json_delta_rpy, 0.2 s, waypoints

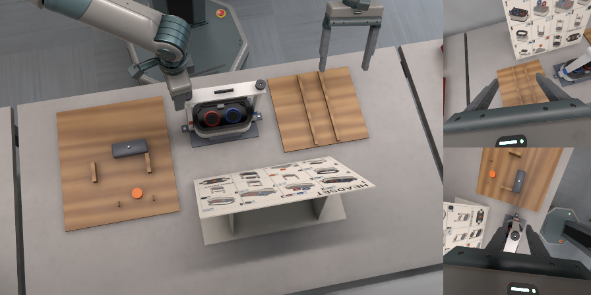R 609 -193 245, 0 -4 -100, -100 2 0, 50. L 666 257 222, 55 -18 -82, -30 -95 0, 105. Camera 1052 -258 1218, -27 12 -95, 35 94 2

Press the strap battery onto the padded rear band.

{"right": {"position": {"x": -2.1, "y": -35.3, "z": -32.7}, "rotation": {"roll": -5.0, "pitch": 0.1, "yaw": 15.1}, "grip": 0.52}, "left": {"position": {"x": 0.5, "y": -0.3, "z": -0.3}}}
